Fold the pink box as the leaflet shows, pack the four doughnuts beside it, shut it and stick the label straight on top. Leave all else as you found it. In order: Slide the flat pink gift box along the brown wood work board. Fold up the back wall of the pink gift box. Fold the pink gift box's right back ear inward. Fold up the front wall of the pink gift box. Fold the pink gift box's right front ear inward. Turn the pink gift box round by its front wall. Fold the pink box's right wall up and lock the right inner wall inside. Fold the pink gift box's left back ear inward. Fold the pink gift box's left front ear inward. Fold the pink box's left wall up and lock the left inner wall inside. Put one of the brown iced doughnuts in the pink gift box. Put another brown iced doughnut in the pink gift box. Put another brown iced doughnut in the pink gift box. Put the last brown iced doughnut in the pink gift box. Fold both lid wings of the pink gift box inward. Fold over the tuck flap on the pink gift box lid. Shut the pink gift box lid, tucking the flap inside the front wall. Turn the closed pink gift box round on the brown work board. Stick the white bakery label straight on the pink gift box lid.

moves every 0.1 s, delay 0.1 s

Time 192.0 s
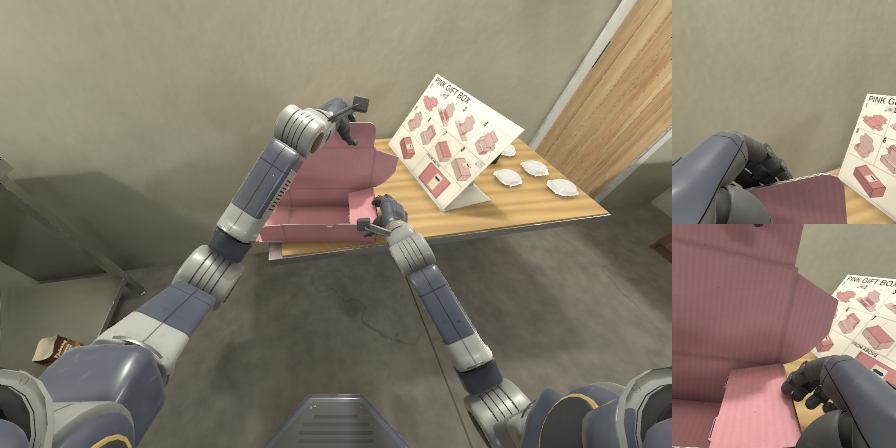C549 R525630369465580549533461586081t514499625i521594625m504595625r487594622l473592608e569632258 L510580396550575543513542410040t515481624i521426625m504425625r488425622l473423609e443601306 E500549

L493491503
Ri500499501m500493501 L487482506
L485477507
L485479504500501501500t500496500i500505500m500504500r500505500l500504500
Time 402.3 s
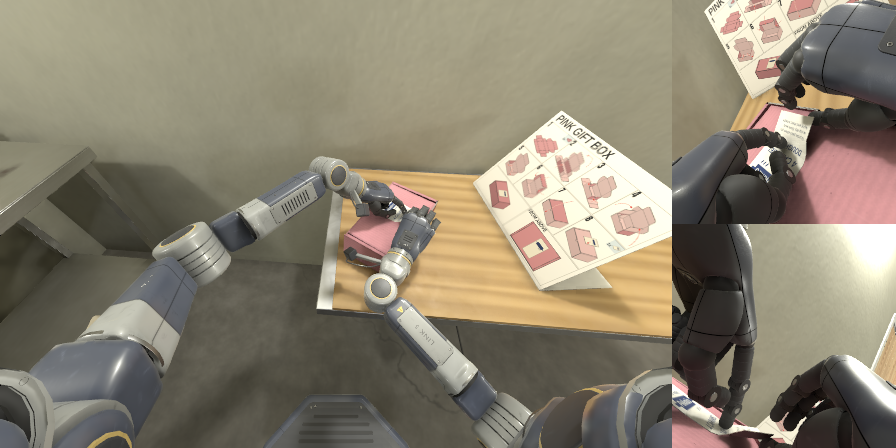C549 R553622359549547573526412539016t519530625i522561626m504561626r487562622l472564610e571632251 L531631369515599506409516462000t533422594i534385619m505460564r490462559l478463555e439591310 E500549

Rt494503499 Li496505503
R502498497 Li495506503
Rt493504499 Li494507503
Rt494503499 Li496508503
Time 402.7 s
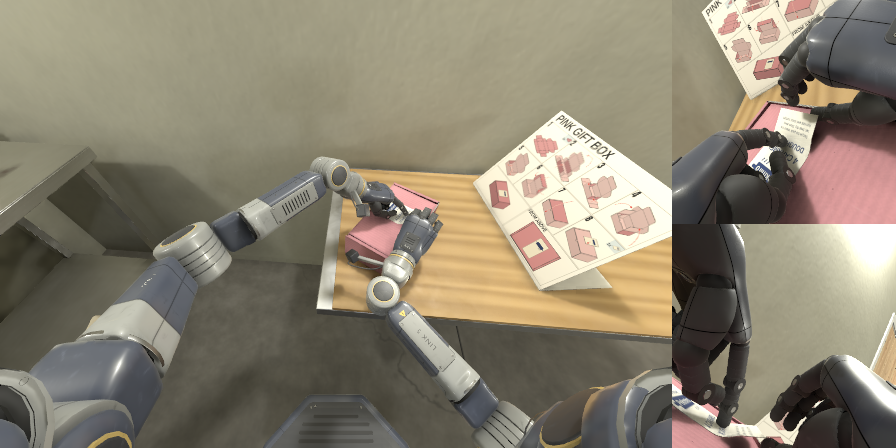C549 R554622358550547573527412539014t515532624i522561626m504561626r487562622l472564610e570633248 L531631369515599505409516463000t533422594i534385619m505460564r490462559l478463555e439591310 E500549

R499500499500500500500t500501500 Li495509504
Rt502499501 L497504501500499502500i495510504
R503498496t502492501i499507500m500508500r500507500l500507500 L498502500i494511504
R512492489t501483501i499516500m500516500r500514500l500515500e508499488 L500499497i494511504
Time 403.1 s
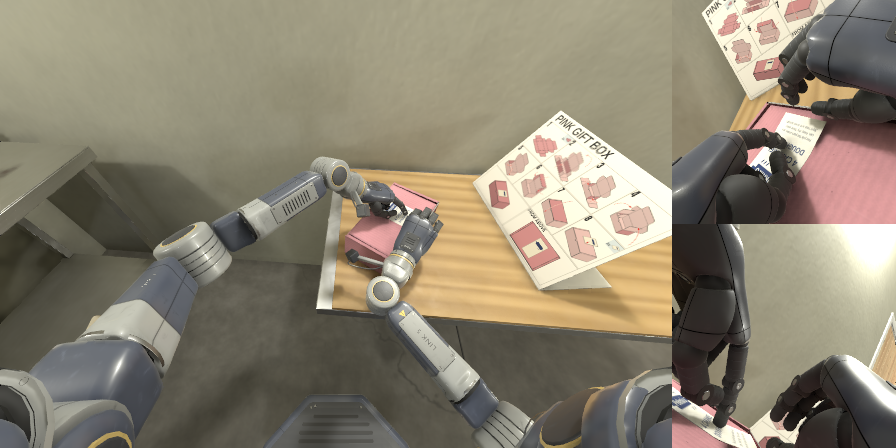C549 R554622358550547573527412539013t514533624i521561626m504561626r487562622l472564610e570633249 L532631369515599506409516463000t533422594i532386620m505460564r490462559l478463555e439591311 E500549

R517484479t501483500i500517500m500516500l500516500e524494488 L501498496i494512504
R519479469m500511500r500511500 Li496511504
R517476462 L500500497
R514475460r500504500 L504501494
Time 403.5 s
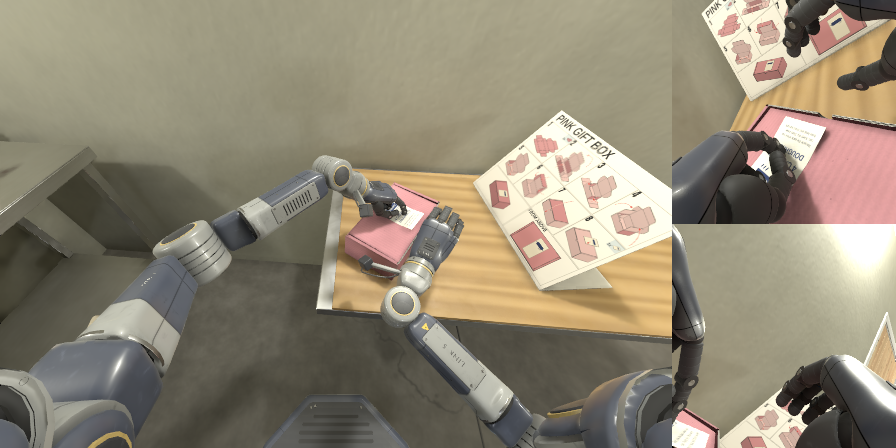C549 R561615348550547573526412539048t515516625i521579626m504579626r487577622l472581610e580630244 L532629368514599506409515462000t533422594i527392622m505460564r490462559l478463555e439590311 E500549

R511474459e537478494 L507502491
R509474458l500501500e536475499 L510502489
R508476462e529478499 L511503488
R507481471 L511503488
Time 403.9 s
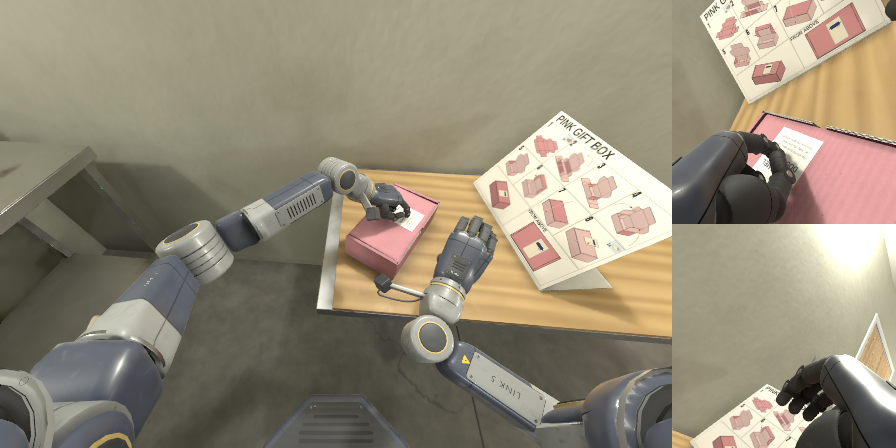C549 R566604330549547573526412539050t515514625i521579626m504580626r487580622l472582610e598620241 L536629365514599506409516461000t533422594i524396624m505460564r490462559l478463555e440590311 E500549

R505487481 L506503487
L497503483i502502500
R499498498 L487503484i503501500
L481502492i503500500
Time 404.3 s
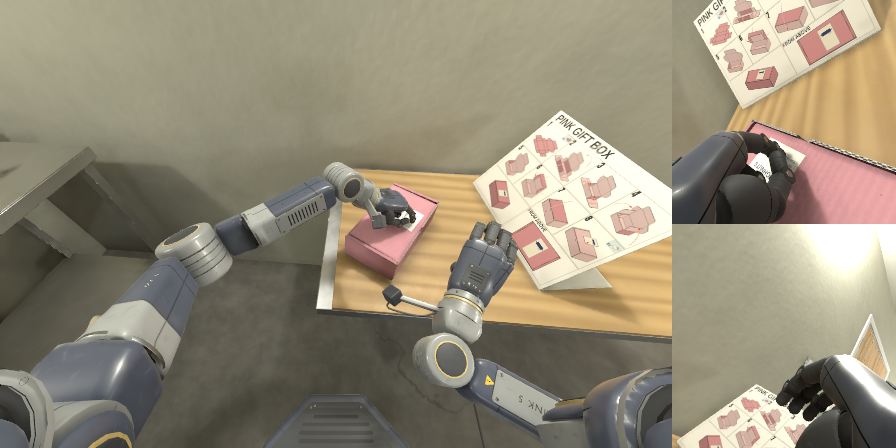C549 R568600324550547573527412539050t515514625i521579626m504580626r487580622l472582610e603615240 L537629360514599506409515462000t533422594i525395623m505460564r490462559l478463555e439591310 E500549

L479502502i504499499
L479501509i504499500e490498499
L480501512i502500500e491496500
L480500514
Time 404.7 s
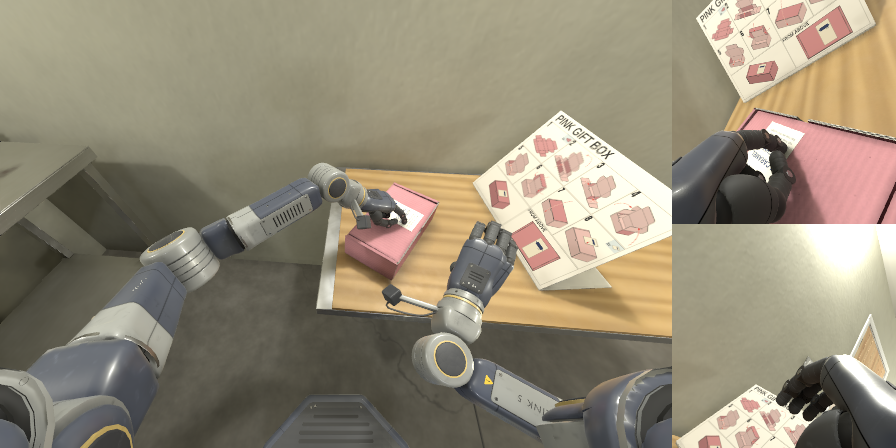C549 R567600324550547573527412539050t515514625i521579626m504580626r487580622l472582610e603615240 L529630361514599506409515462000t533422594i531390621m505460564r490462559l478463555e433592309 E500549

L480500513
L480500513
L481500514i498503501
L483500515i497504501
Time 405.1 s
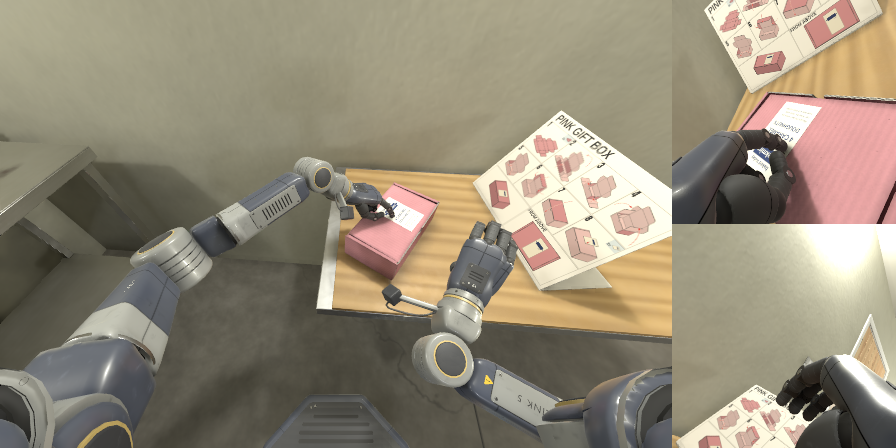C549 R567600324550547573527412539050t515514625i521579626m504580626r487580622l472582610e603615240 L522630367514599506409515462000t533422594i532389621m505460564r490462559l478463555e430592308 E500549

L489500516
L500501517i497504502
L509501518i497504502
L513501518i496504502
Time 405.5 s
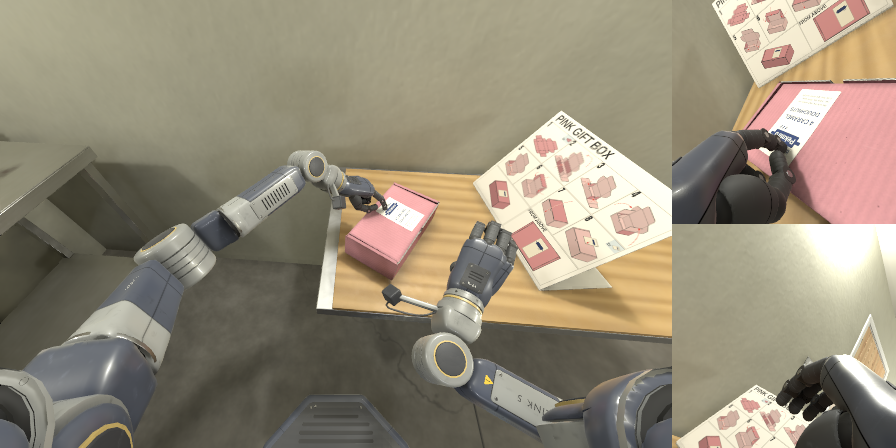C549 R568600324550547573526412539050t515514625i521579626m504580626r487580622l472582610e604615240 L519629374514599505409515462000t533422594i530391621m505460564r490462559l478463555e432591310 E500549

L515502515i497503501
L517502507
L518502499i498500500
L519503491i499500500e510496502
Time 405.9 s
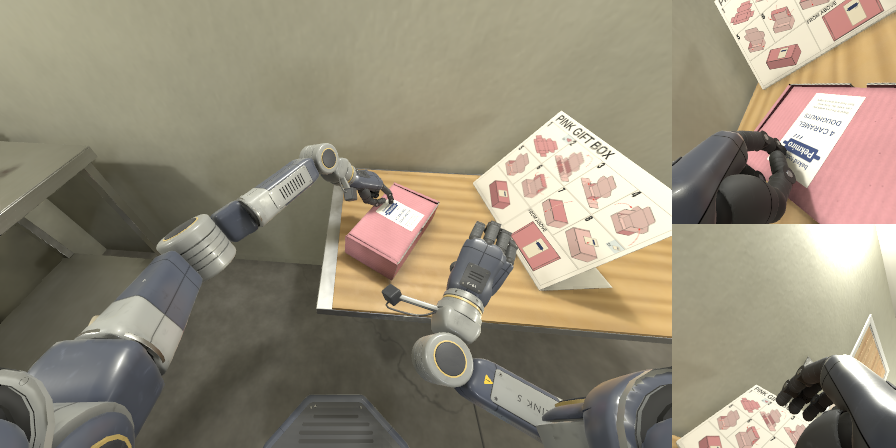C549 R567600324550547573527412539050t515514625i521579626m504580626r487580622l472582610e603615240 L526629379514599506409515462000t533422594i527393622m505460564r490462559l478463555e441588312 E500549

L519503486
L519502484
L519502484i502500501
L519502483
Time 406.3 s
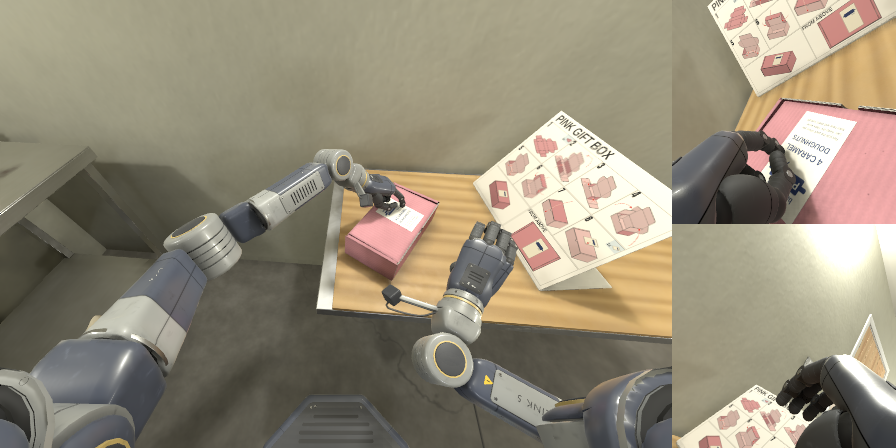C549 R567600324550547573527412539050t515514625i521579626m504580626r487580622l472582610e603615240 L534630375514599506409515462000t533422594i526392622m505460564r490462559l478463555e444587312 E500549

L519502484i503500500
L519502484i503500500
L516495486i503500500
L509481491i502501500
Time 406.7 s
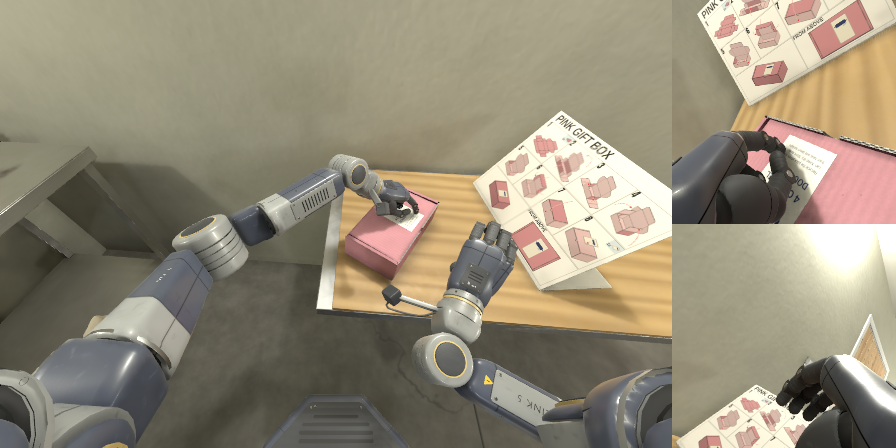C549 R567600324550547573527412539050t515514625i521579626m504580626r487580622l472582610e603615240 L541630369514599506409515462000t533422594i528389621m505460564r490462559l478463555e447588312 E500549

L502469497e500483506
L499468499i499500500e499482506
L494469496e494485505
L486468490
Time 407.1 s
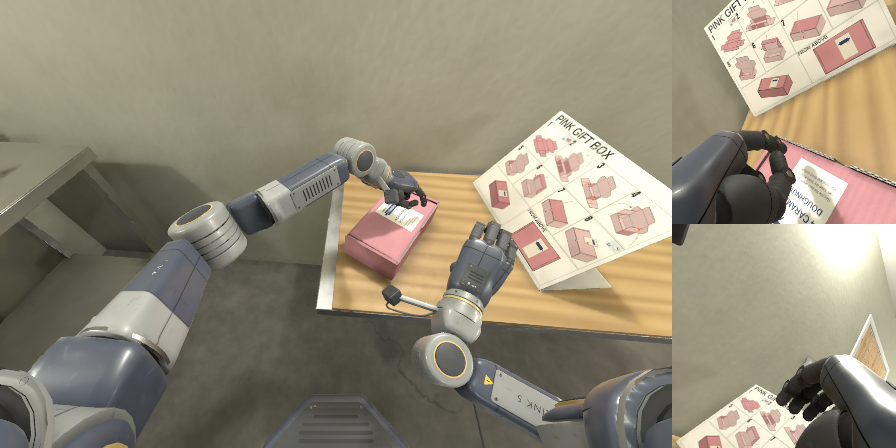C549 R567600324550547573527412539050t515514625i521579626m504580626r487580622l472582610e603615240 L543618367513599506409514462000t533422594i529390622m505460564r490462559l478463555e447582314 E500549

L477470483
L469477478
L464483475
L463487474e462502491
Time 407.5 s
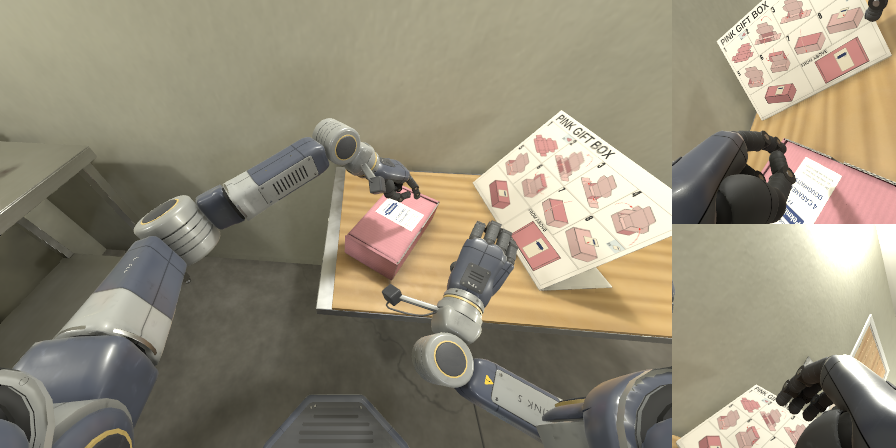C549 R567599324550547573527412539050t515514625i521579626m504580626r487580622l472582610e603615240 L532607360513599506409514462000t533422594i529390622m505460564r490462559l478463555e436579314 E500549

L463489474e463501489
L463489473
L467490475
L474492481
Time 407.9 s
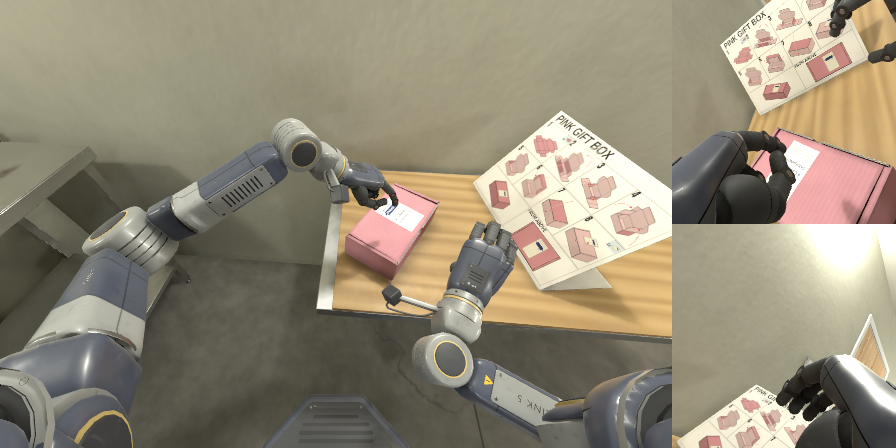C549 R567600324550547573527412539050t515514625i521579626m504580626r487580622l472582610e604615240 L516602349513599506409515462000t533422594i529390622m505460564r490462559l478463555e420580309 E500549

L483495488
L493498494
hold
L500500499
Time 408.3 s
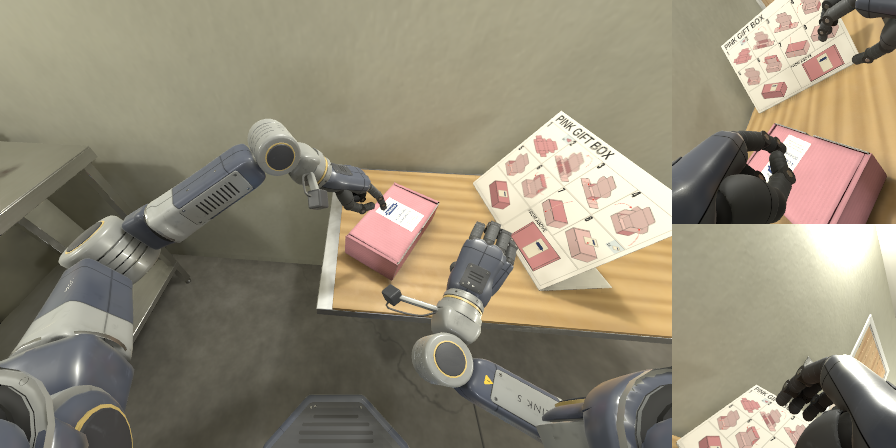C549 R568600324550547573526412539050t515514625i521579626m504580626r487580622l472582610e604615240 L510600345513599506409514462000t533422594i529390622m505460564r490462559l478463555e413582306 E500549

hold
R500498497t500493500i500507500m500507500r500507500l501507499 L494500498500496500500
R500497495t500484500i500516500m500515500r500516500l500514497 L484503495499489501500
R501496493t500481500i500518500m500518500r500518500l500515496 L473506492498483502500e478499487
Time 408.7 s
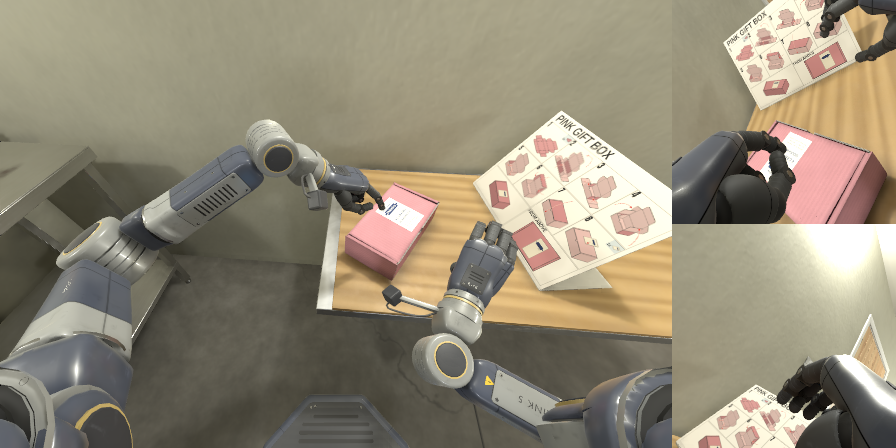C549 R568599323550547573527412539058t515511625i521584626m504584626r487584622l472586609e604615240 L508600345513599506410514458000t533422594i529390622m505460564r490462559l478463555e412582305 E500549

R501495491 L463508490498481502500
R502494490l500504498 L457508489498481502500
R502493490l500502499 L456509489497482502500
R502494490 L456509489497482502500e473506472
